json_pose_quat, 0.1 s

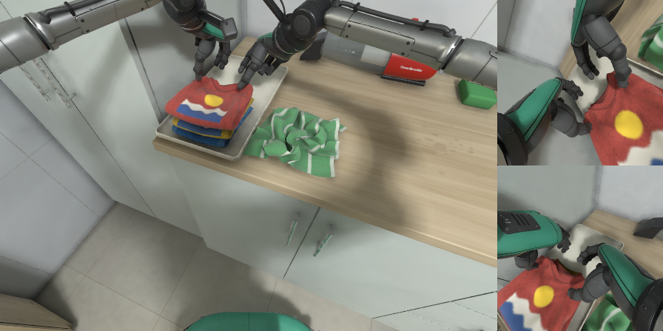R 641 13 968, -9 58 -81, 98 -7 -16, 61, tips 15 9 124, 24 85 125, 6 85 125, -10 40 66, -22 39 60. L 667 95 973, 9 25 -96, -83 55 7, 61, tips 15 -9 124, 24 -85 126, 7 -85 126, -10 -40 66, -21 -39 59. Base. Head 0 46. Camera 132 0 1291, 60 0 -80, 0 -100 0
{"right": {"position": [0.641, 0.013, 0.968], "rotation": [0.260, -0.713, -0.629, -0.167], "gripper": 0.061, "thumb": [0.015, 0.009, 0.124], "index": [0.024, 0.085, 0.125], "middle": [0.006, 0.085, 0.125], "ring": [-0.010, 0.040, 0.066], "little": [-0.022, 0.039, 0.060]}, "left": {"position": [0.667, 0.095, 0.973], "rotation": [0.100, -0.464, 0.875, 0.092], "gripper": 0.061, "thumb": [0.015, -0.009, 0.124], "index": [0.024, -0.085, 0.126], "middle": [0.007, -0.085, 0.126], "ring": [-0.010, -0.040, 0.066], "little": [-0.021, -0.039, 0.059]}, "base": [0.000, 0.000, 0.000], "head": [0.001, 0.801]}

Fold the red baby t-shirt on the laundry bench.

{"right": {"position": [0.637, 0.015, 0.966], "rotation": [0.269, -0.713, -0.629, -0.156], "gripper": 0.062, "thumb": [0.015, 0.008, 0.124], "index": [0.023, 0.085, 0.125], "middle": [0.006, 0.086, 0.126], "little": [-0.021, 0.039, 0.060]}, "left": {"position": [0.665, 0.097, 0.971], "rotation": [0.091, -0.453, 0.880, 0.111], "gripper": 0.062, "index": [0.024, -0.086, 0.126], "middle": [0.006, -0.085, 0.126]}}
